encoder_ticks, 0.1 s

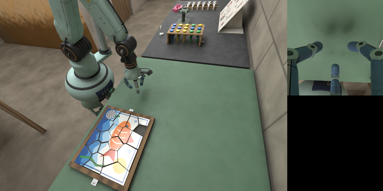R joints -11 8 137 -6 25 116, 295 55 53, 1 -1 -100, -18 -98 1, 54, tips 0 -35 147, 30 18 147, -30 18 147. Torso joints 231. Base. Camera 696 -305 596, -46 46 -76, 80 58 -14
1928,2139,3605,1978,2338,3371,54,0,-35,147,30,18,147,-30,18,147,231,0,0,2048

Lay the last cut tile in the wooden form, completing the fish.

1810,2131,3643,1952,2317,3512,55,0,-35,147,31,18,147,-30,18,147,231,0,0,2048
